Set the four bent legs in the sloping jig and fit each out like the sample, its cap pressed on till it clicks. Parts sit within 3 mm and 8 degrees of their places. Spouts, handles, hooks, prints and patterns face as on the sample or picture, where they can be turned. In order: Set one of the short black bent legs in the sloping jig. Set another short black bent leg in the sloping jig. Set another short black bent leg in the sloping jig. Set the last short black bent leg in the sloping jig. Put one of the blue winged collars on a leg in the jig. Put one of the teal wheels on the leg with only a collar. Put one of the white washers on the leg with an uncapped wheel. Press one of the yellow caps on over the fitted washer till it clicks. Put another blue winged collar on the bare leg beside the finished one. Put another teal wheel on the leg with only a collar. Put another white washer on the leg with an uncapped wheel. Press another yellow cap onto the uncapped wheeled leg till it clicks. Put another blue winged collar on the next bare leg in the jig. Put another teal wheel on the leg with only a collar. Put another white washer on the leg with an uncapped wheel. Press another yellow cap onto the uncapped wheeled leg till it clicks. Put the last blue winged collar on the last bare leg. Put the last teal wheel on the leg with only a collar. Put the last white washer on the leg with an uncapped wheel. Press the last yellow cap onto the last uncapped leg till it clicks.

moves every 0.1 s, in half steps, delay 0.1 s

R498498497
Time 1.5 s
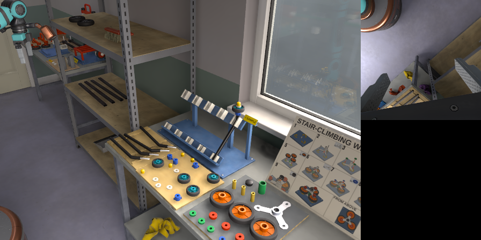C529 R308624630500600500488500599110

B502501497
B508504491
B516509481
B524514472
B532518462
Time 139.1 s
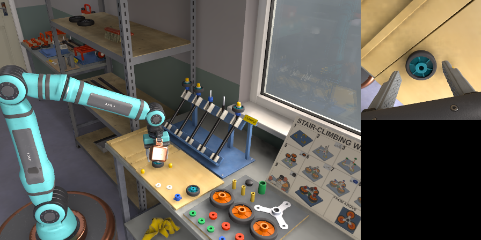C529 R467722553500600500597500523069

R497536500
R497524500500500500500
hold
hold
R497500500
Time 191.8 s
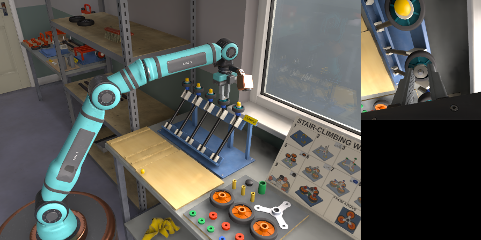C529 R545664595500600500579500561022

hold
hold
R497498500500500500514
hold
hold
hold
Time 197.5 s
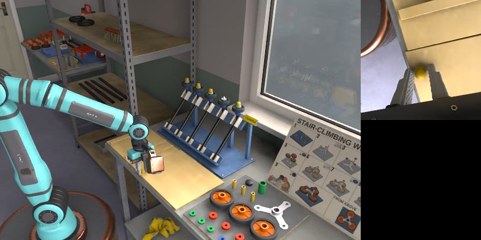C529 R451727539500600500579500561016

R497498500
hold
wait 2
R498474501
R504448505
R525418516
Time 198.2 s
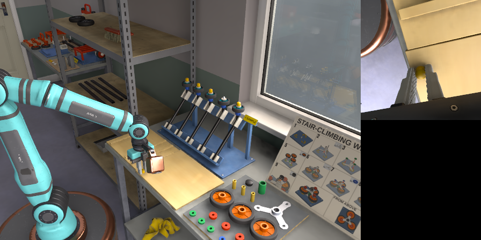C529 R451724539500600500579500561016

R552404530
R581404545
R598410557
R608416563
R612418565
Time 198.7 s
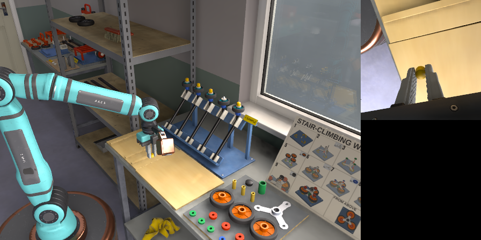C529 R466706548500600500579501561016

R612418565
R612420565
R610420566
R609420564
R609418564
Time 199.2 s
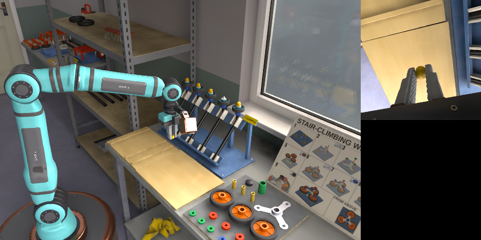C529 R489690561500600500579501561016

R611418563
R612418565
R611420563
R611420563
R609420564
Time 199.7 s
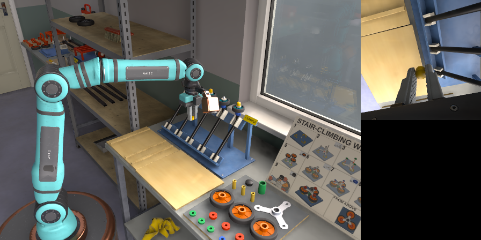C529 R511674574499600500579501561016

R610420566
R612424565
R616434567
R616446567
R604464561
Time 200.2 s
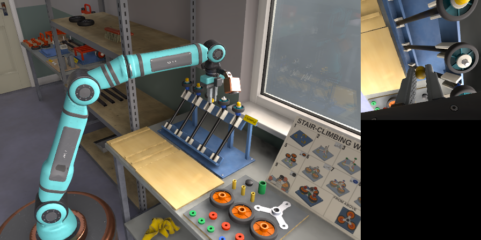C529 R534660587500600500579500561016

R584478549
R552490530
hold
hold
hold
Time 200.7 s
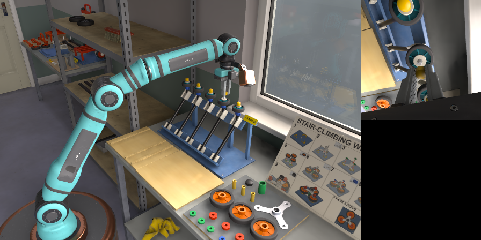C529 R546658594500600500579500561016

hold
hold
R492504506
R489510511
R489516511
R491520507500500497500
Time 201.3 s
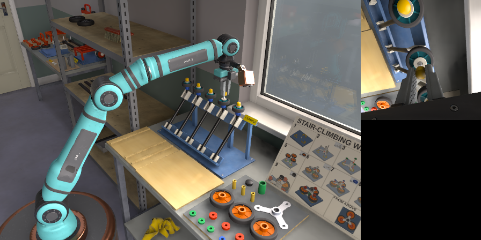C529 R545659595500600500579500561016

R494526502
R496528501
R497522500
hold
R498500501
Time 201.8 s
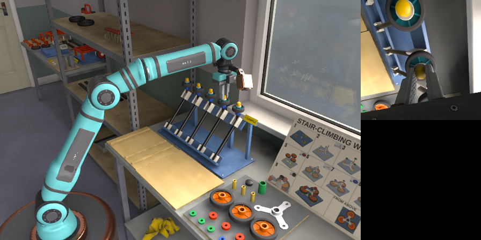C529 R544663595501600500579499561016

R498490501
R498488501
hold
hold
hold
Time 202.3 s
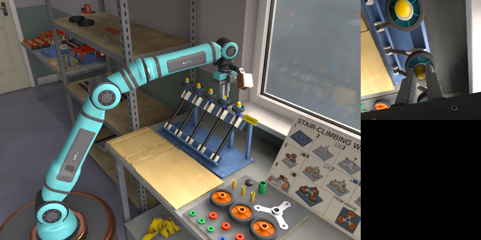C529 R545662595501600500579499561016

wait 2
R497498500
R497500500501500502513
hold
R497500500
hold
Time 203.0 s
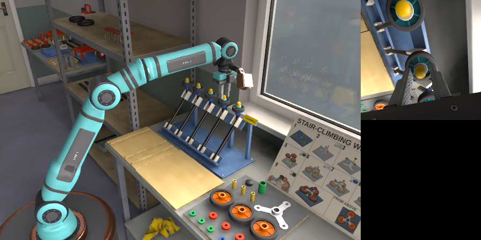C529 R545662595500600500579500561029

R497496500
R497480500
R493464498
R476448483
R454444467499500498531
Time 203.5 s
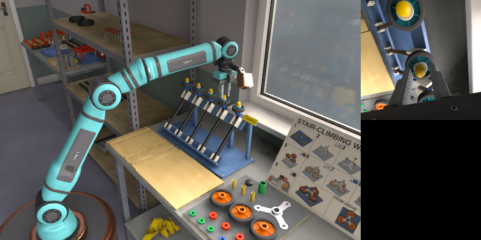C529 R544660595500600500579500561029

R432450449
R419460442
R427474446
R440482456
R463490476
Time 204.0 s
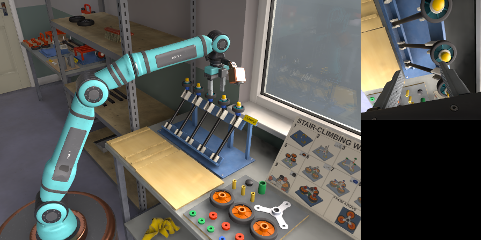C529 R532652585501600500579499561060

R480494488
hold
hold
hold
hold
hold
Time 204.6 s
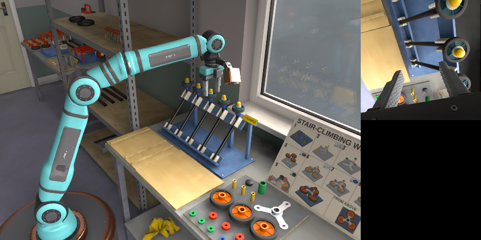C529 R529651583500600500579500561060

hold
R496496498
hold
hold
hold
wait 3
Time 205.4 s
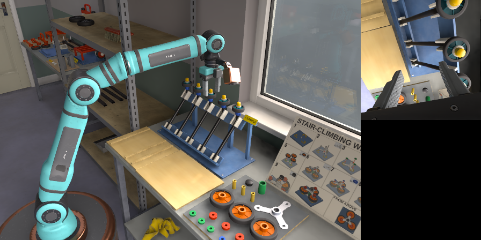C529 R529651583500600500579500561060

hold
hold
hold
hold
hold
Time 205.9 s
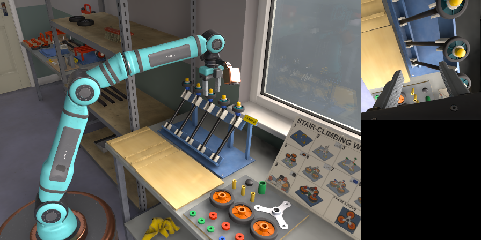C529 R529651583500600500579500561060

done
